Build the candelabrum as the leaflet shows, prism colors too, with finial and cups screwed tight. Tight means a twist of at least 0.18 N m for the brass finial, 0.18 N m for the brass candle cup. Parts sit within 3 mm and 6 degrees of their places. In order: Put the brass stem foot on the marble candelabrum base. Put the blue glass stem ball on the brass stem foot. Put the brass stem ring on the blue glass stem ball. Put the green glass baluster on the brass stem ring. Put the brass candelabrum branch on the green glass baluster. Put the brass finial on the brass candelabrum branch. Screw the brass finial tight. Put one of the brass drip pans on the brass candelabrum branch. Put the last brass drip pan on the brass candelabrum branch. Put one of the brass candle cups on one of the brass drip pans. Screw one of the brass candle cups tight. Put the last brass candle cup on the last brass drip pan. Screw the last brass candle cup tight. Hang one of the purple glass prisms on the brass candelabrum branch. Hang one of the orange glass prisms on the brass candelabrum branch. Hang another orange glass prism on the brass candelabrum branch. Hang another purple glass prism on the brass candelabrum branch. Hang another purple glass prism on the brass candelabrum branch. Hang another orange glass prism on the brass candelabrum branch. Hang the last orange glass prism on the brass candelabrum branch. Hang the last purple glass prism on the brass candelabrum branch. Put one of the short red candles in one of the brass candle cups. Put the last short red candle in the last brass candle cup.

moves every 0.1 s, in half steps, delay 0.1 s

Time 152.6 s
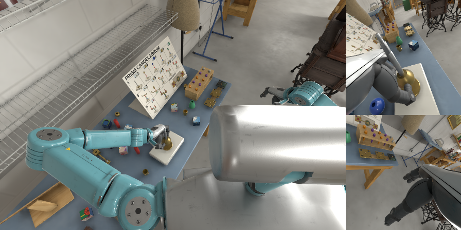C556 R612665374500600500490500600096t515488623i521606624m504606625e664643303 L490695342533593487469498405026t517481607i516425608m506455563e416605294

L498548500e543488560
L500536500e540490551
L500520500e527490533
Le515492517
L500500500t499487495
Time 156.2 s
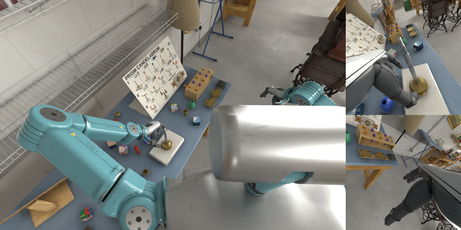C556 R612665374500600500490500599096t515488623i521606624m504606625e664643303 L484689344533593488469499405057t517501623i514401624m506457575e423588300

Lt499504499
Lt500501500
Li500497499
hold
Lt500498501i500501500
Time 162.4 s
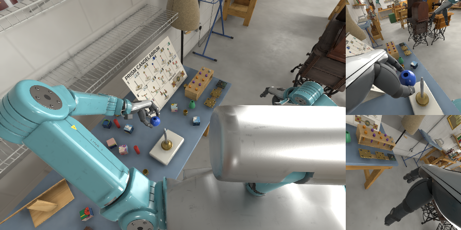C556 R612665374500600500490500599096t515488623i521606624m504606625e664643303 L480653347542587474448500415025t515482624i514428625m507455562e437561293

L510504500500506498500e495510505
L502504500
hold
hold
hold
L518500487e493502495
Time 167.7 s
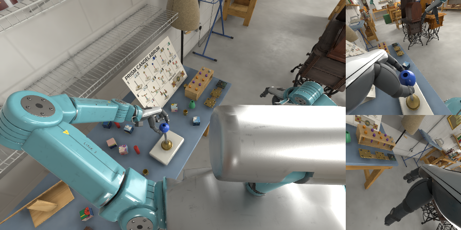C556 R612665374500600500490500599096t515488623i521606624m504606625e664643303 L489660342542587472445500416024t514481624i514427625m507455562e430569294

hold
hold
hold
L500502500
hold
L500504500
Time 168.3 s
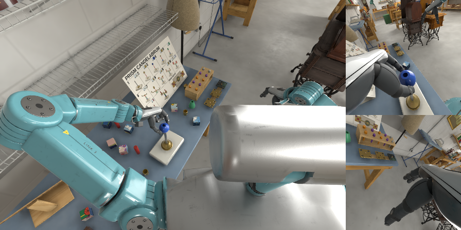C556 R612665374500600500490500599096t515488623i521606624m504606625e664643303 L489661342542587473445500416024t514481624i514427625m507455562e430569294

L500506500
L498510500
L498512500
L500512500
L500510500
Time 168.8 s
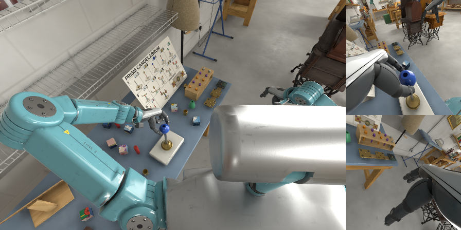C556 R612665374500600500490500599096t515488623i521606624m504606625e664643303 L489663342542587472445500417024t515481624i514427625m507455562e429571294

L498508500
L498506500
L498506500
L498506500
L498506500
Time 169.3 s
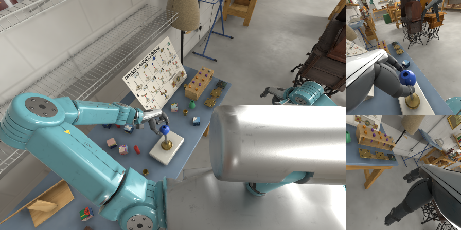C556 R612665374500600500490500599096t515488623i521606624m504606625e664643303 L489665342542587472445500416024t515481624i514427625m507455562e428572295

hold
hold
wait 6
L498522500t499481495
L500544500
L500560500
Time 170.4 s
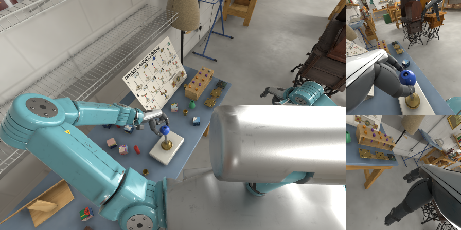C556 R612665374500600500490500599096t515488623i521606624m504606625e664643303 L489667342542587473445500416024t515481624i514427625m507455562e428574296

L498568500
L498570500
L500570500
L500562500
L498550500
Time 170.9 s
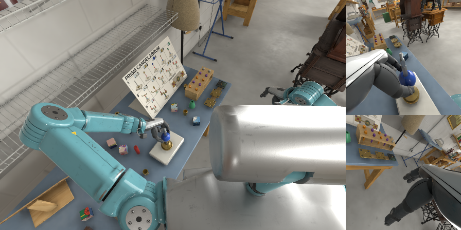C556 R612665374500600500490500599096t515488623i521606624m504606625e664643303 L489684342542587472445500417024t514481624i514427625m507455562e424590302

L498536500
L500526500
L500514500
hold
hold
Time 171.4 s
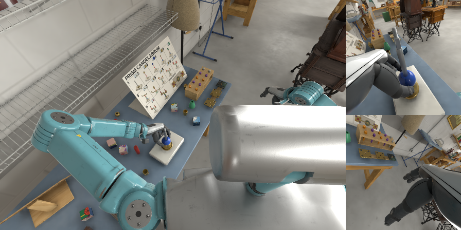C556 R612665374500600500490500599096t515488623i521606624m504606625e664643303 L489693342542587472445500417024t514481624i514428625m507455562e423598303

L498502500t501485497i503515497
Lt500495499i501505499
L500500500t500501500i500499500
L500500500t499501500i499499500
Lt499502500i499499500
Lt500502500i500498500
Lt500506500i500494500m500500502
Lt501506500i501492500m500501506
Lt501504500i500495500m500502507
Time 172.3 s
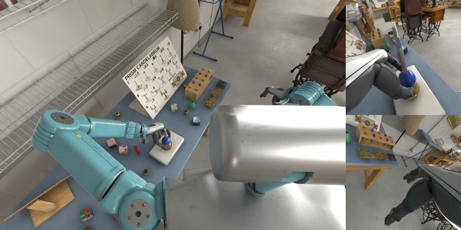C556 R612665374500600500490500599096t515488623i521606624m504606625e664643303 L489693342542587473445500416032t514486624i514422625m507455563e422598303

Lm500501507
Lm500500506
hold
L498496502i501500500
L488476508m500500501
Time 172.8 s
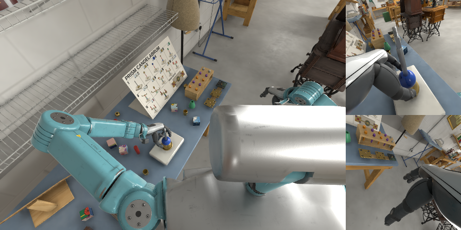C556 R612665374500600500490500599096t515488623i521606624m504606625e664643303 L489693342542587472445500416036t515489624i515418625m507457573e422598303

L477454514
L464436518500496500500
L452432518500490500500m500500501
L442450508498480500500
L436476495498468500500
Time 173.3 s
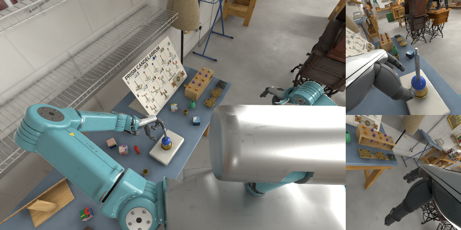C556 R612665374500600500490500599096t515488623i521606624m504606625e664643303 L480680346543587475449500414036t515489624i515418625m507457574e423587299

L435488489498462500500
L435490487500462498500
L435490487500464498500
L433492487498462500500
L435492489498462500500
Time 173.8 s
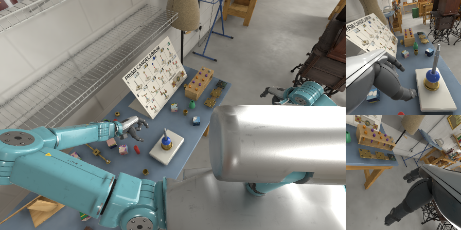C556 R612665374500600500490500599096t515488623i521606624m504606625e664643303 L463676344551586490481500402036t515489624i515418625m507457574e415584281

L435490487500462500500
L435490487500462498500
L435492487500462498500
L437492487500462498500
L437490487500462500500
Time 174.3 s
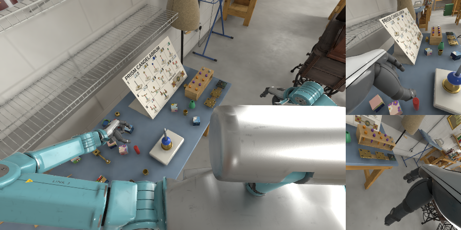C556 R612665374500600500490500599096t515488623i521606624m504606625e664643303 L446674341552585509516500401036t515489624i515418625m507457574e412585263

L437492489500464500500
L441494492500462500500
L443496499500462500500
L448496505500462498500
L451500514500464498500
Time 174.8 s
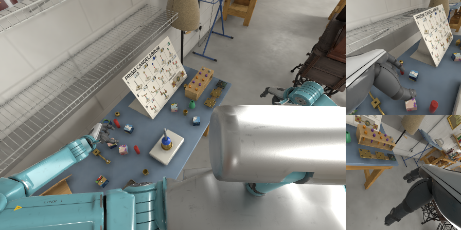C556 R612665374500600500490500599096t515488623i521606624m504606625e664643303 L430672340547584526548500412036t515489624i515418625m507457574e411589249

L451504524500468500500
L447514550500478502500
L444522578499490504500e485538562
L453530596497498504500e484572570
L464532603497498504500
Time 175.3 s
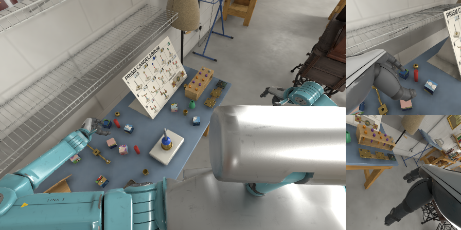C556 R612665374500600500490500600096t515488623i521606624m504606625e664643303 L416675353541585535565500424036t515489624i515418625m507457574e409597252

L468532604
L470534603500498502500
L474536605
L479542602499498504500
L485564579
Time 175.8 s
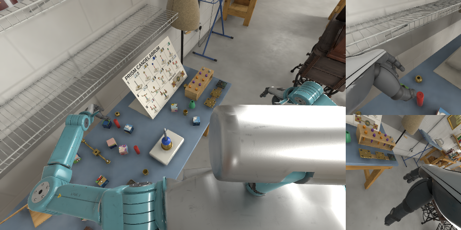C556 R612665374500600500490500599096t515488623i521606624m504606625e664642303 L408684379540585533565499424036t515489624i515418625m507457574e412635269

L489580551499498504500
L494578525
L496558510501498504500
L498532502
hold
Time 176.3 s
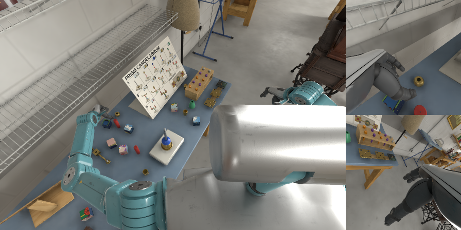C556 R612665374500600500490500599096t515488623i521606624m504606625e664642303 L407701388538586533566499425036t515489624i515418625m507457574e422648284

hold
hold
L508512512t501497500i500503500
L519524521i500502500
L524530526t501491500i500508500m500500498
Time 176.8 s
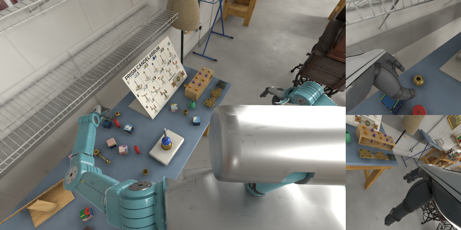C556 R612665374500600500490500599096t515488623i521606624m504606625e664642303 L408704390538587533566500425035t515488624i516419625m507457574e423649286

L520532524t500497500i500503500m499500500
L517532519t500494500i500507500m500500499
L514528513t500501500i500499500m500500501
L507518507
hold
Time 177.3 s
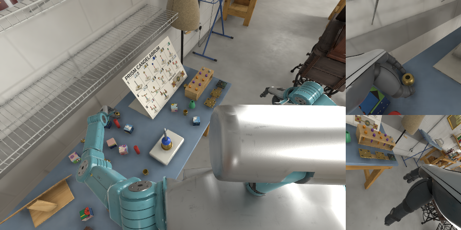C556 R612665374500600500490500600096t515488623i521606624m504606625e664642303 L412711395538587533566500425026t515482624i516425625m506457574e429652292

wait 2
Lt500498500i500502500
Lt500495500i500504500
Li500504500
Lt500496500i500504500
Lt500497500i500504500
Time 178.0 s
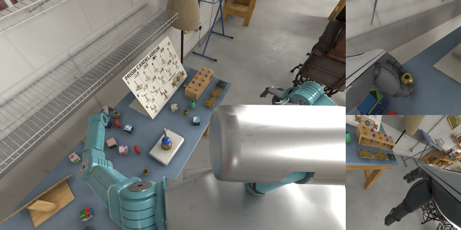C556 R612665374500600500490500599096t515488623i521606624m504606625e664642303 L412712395537587533566500425023t516480624i516426625m506457574e430653293

Lt500497500i500504500
Lt500497500i500504500
Lt499497500i499504500
Lt499496500i499504500
Lt500501500i500502500
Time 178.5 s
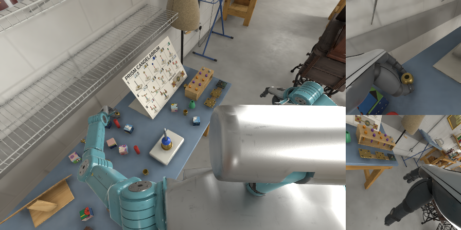C556 R612665374500600500490500599096t515488623i521606624m504606625e664642303 L412712395537587533566500425017t515476624i515432625m506457574e430653293

Lt500494499i501507499m500500499
L500500500t501486497i502514496m500500497
Lt502479494i503520493
Lm500500497
L500496500t502478494i503520494m500500497
L502472498t502479494m500500497
L505446497500504500500m500500497
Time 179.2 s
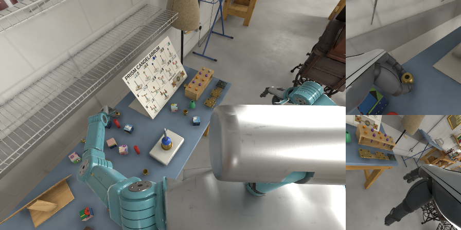C556 R612665374500600500490500599096t515488623i521606624m504606625e664642303 L412711395538587533566500425014t515475624i515434625m507457570e430653293

L512420492500516500500i503520493m500500497
L521404485500530500500
L532398477500534500500m500500497
L543402471500534500500e462458471
L553416464500534498500e466462472
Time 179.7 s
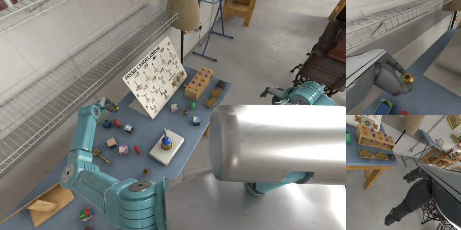C556 R612665374500600500490500599096t515488623i521606624m504606625e664642303 L418689391542587526551500414014t515475624i515434625m507457566e422646287

L557428461500536498500m500499498
L560438459498538498500
L562444460498538498500
L566446456500538498500
L571448453500540500500
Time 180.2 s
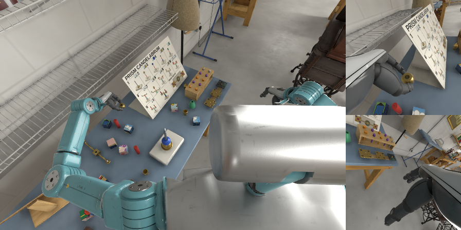C556 R612665374500600500490500600096t515488623i521606624m504606625e664643303 L433671380549587511521500402015t515475624i515434625m507456563e415638280

L575448450500540500500
L578448448500540498500
L576452448498540498500
L573456452498540498500
L570462455500540498500
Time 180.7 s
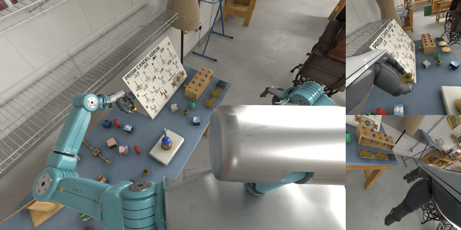C556 R612665374500600500490500600096t515488623i521606624m504606625e664643303 L453659367549587493486500401015t515475624i515434625m507456563e413633277

L570466455500538498500
L577468450498532498500
L585472443498530500500
L585486443500532500500
L576502448500532498500
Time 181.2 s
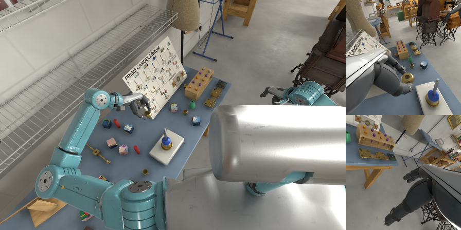C556 R612665374500600500490500600096t515488623i521606624m504606625e664643303 L473651353544587479457500410015t515475624i515434625m507456563e414633279

L553522462498522498500
L530532479
L514524492
L502510498500502500500
hold
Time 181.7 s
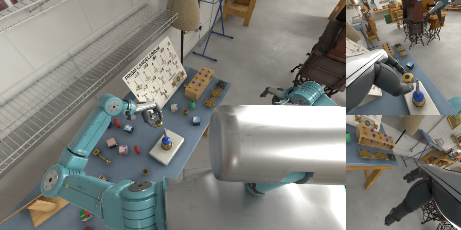C556 R612665374500600500490500599096t515488623i521606624m504606625e664643303 L483656346542587472445500416015t515475624i515434625m507456563e415637280

hold
L500498500
L509498495e496494499
L524500488
L531504483
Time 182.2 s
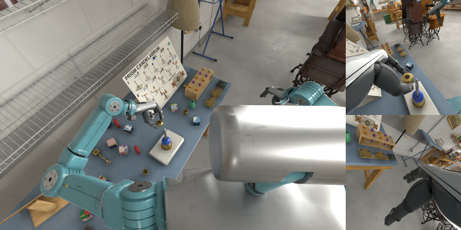C556 R612665374500600500490500599096t515488623i521606624m504606625e664643303 L484656345542587472445500417015t515475624i515434625m507456563e415636280

L525508484
L516514491
L507518497
L502516500
hold
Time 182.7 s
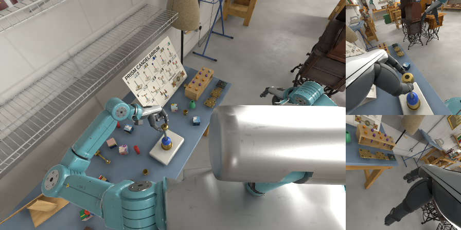C556 R612665374500600500490500599096t515488623i521606624m504606625e664643303 L489659343541587472445500417015t515475624i515434625m507456563e415638280

hold
hold
L500502500
L498506500
L498510498
L500510500
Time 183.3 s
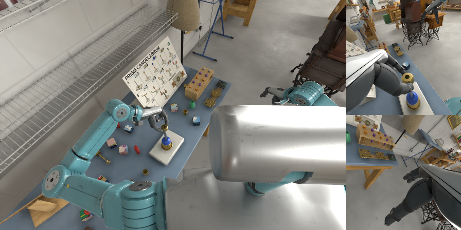C556 R612665374500600500490500599096t515488623i521606624m504606625e664643303 L489661343542587472445500417015t515475624i515434625m507456563e415638279

L500508500
L500508500
L500506500
L500504500
L500504500
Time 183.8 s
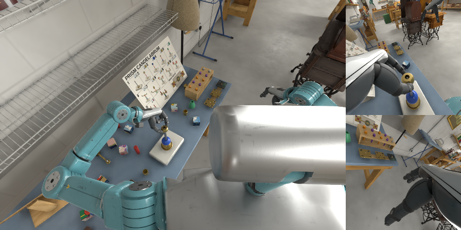C556 R612665374500600500490500599096t515488623i521606624m504606625e664643303 L489663343541587472445500417015t515475624i515434625m507456563e415639279

L500504500
L500506500
L500508500
L500510500
L500510500
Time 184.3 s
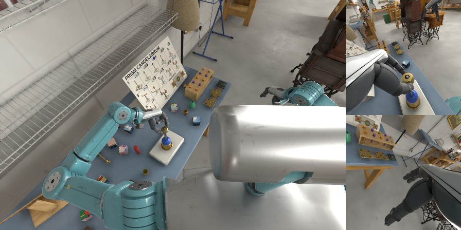C556 R612665374500600500490500599096t515488623i521606624m504606625e664643303 L489664343542587472445500417015t515475624i515434625m507456563e415639278

L500510500
L500508500
L500506500
L500506500
L500506500
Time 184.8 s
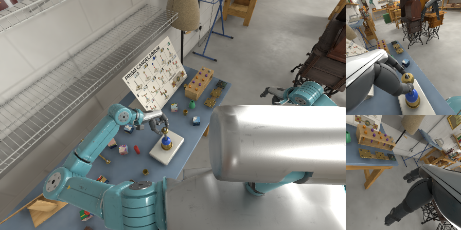C556 R612665374500600500490500599096t515488623i521606624m504606625e664643303 L489667343541587472445500417015t515475624i515434625m507456563e416640278

L500506500
L500504500
hold
hold
L500518500
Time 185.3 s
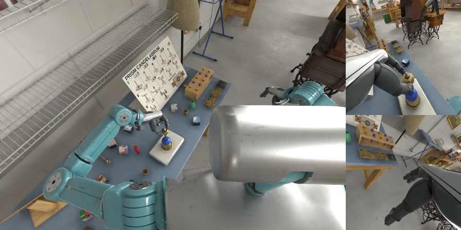C556 R612665374500600500490500599096t515488623i521606624m504606625e664643303 L489668343541587472445500417015t515475624i515434625m507456563e416640277

L500540500
L500554500
L500558500
L500552500
L500540500
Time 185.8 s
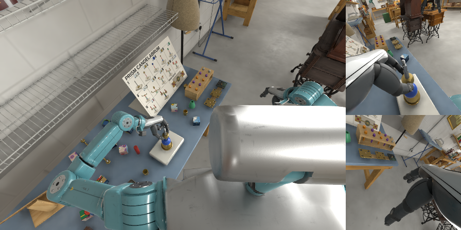C556 R612665374500600500490500599096t515488623i521606624m504606625e664643303 L489679343542587472445500417015t515475624i515434625m507456563e417644276

L500530500
L498524500
hold
L500502500
hold
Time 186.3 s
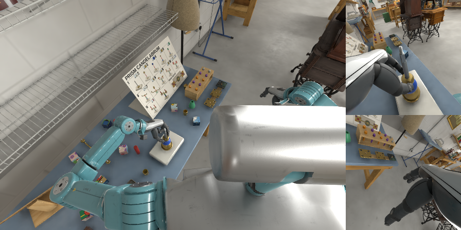C556 R612665374500600500490500599096t515488623i521606624m504606625e664643303 L489685343542587472445500417015t515475624i515434625m507456563e418646275

hold
Lt501489498i501510498
Lt500499500i500501500
Lt500501500i500499500
Lt500501500i500499500
Lt500502500i500498500
Lt500503500i500498500
Lt500509500i500490500m500501504
Lt500511500i500487500m500501507
Lm500501507
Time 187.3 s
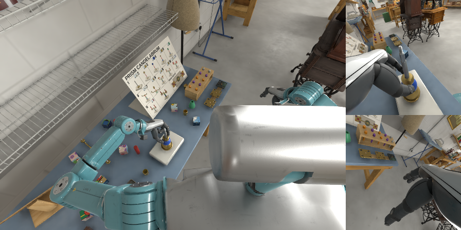C556 R612665374500600500490500599096t515488623i521606624m504606625e664643303 L489686343541587472445500417025t515482625i515426626m507456565e418646275

Lm500500506
Lm500500504
Lm500500503
hold
hold
L493488503
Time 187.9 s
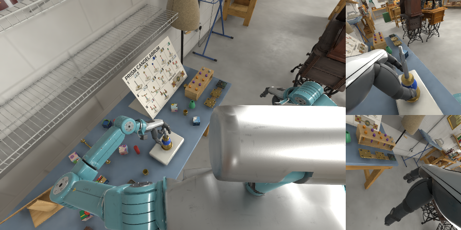C556 R612665374500600500490500599096t515488623i521606624m504606625e664643303 L489686343541587472445500417036t515489624i515418626m507457574e418646275

L484466511
L478450523500496500500
L478444535500490500500
L486456548500480500500
L501478557500470500500
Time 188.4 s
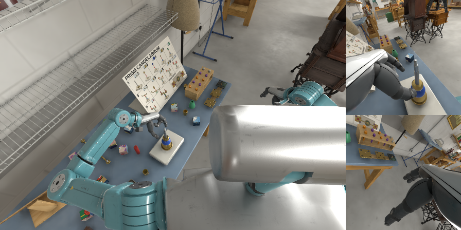C556 R612665374500600500490500599096t515488623i521606624m504606625e664643303 L484675348543587475449500414036t515489624i515418626m507457574e417643277

L512494561500464500500
L514500563500462500500
L514502563500462500500
L516502562502462500500
L518504560502462500500
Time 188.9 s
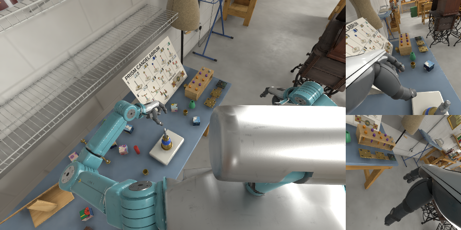C556 R612665374500600500490500600096t515488623i521606624m504606625e664643303 L487674365549587489479499402036t515489624i515418626m507457574e421646285

L521508558502462500500
L523512557500462500500
L525514555500462500500
L527518553502462500500
L528522551502462502500
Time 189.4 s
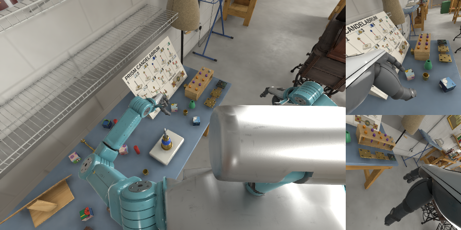C556 R612665374500600500490500600096t515488623i521606624m504606625e664643303 L493677381550586506513499401036t515489624i515418626m507457574e431653294

L532526548502462502500
L535528546500462500500
L535530543500462500500
L534530538500462500500
L528524529502470502500
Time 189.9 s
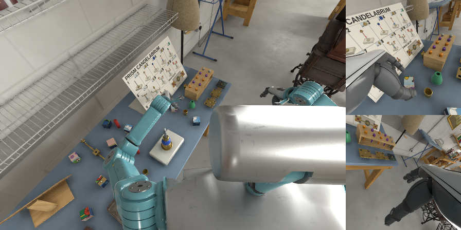C556 R612665374500600500490500600096t515488623i521606624m504606625e664643303 L501683394545586522546499411036t515489624i515418626m507457574e447661303

hold
hold
L498500500500500500500
hold
L502500500e493492503
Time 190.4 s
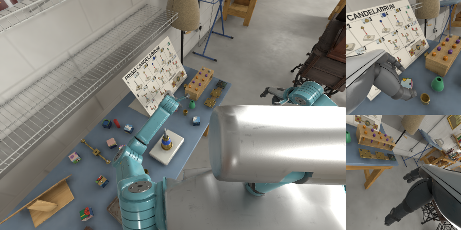C556 R612665374500600500490500599096t515488623i521606624m504606625e664643303 L503686397542587527554500416036t515489624i515418626m507457574e454663306

Le478474510
Le462456520
Le458446523
Le461442524
Le467440525
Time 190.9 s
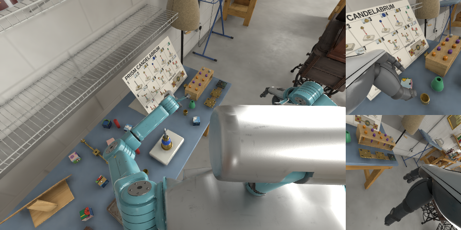C556 R612665374500600500490500599096t515488623i521606624m504606625e664643303 L504686397542587527554500416036t515489624i515418626m507457574e448656309

Le471438526
Le478438525
L500500500e484438524
Le488436522
Le492436523
